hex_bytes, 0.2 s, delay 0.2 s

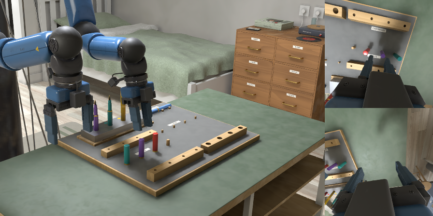R -213 459 1010, 0 100 0, -68 0 -73, 94. L -45 532 1238, 16 98 -14, -68 1 -74, 34. Base. Camera 1474, 1 36 93, 100 -3 0

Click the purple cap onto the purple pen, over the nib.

8008008008008008000007FB81083F800800800A38800800800
